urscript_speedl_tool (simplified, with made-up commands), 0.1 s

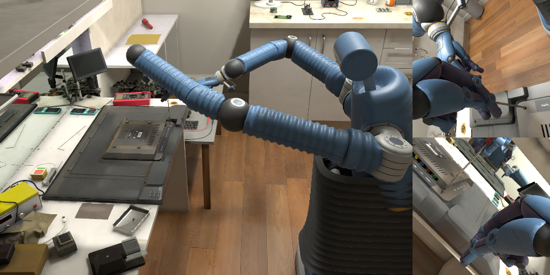R -61 866 1712, -35 94 -1, -94 -35 -4, 3, tips 16 29 144, 15 57 142, 6 35 83, -9 31 70. L -208 773 1603, -10 99 14, -91 -3 -41, 0, tips 17 -53 142, 24 -36 139, 5 -46 143, -9 -36 58. Camera 952, -1 52 85, 100 3 0

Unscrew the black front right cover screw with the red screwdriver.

right: speedl(in_tool([0.000, 0.000, 0.000, 0.00, 0.00, 0.00]), a=5)
right: rq_move(251)
right: set_thumb([0.000, 0.000, 0.000])
right: set_index([0.000, 0.000, 0.000])
right: set_middle([0.000, 0.000, 0.000])
right: set_ring([0.000, 0.000, 0.000])
left: speedl(in_tool([0.004, -0.003, 0.015, 0.01, -0.03, 0.00]), a=5)
left: rq_move(255)
left: set_thumb([0.000, 0.000, 0.000])
left: set_index([0.000, 0.000, 0.000])
left: set_middle([0.000, 0.000, 0.000])
left: set_ring([0.000, 0.000, 0.000])
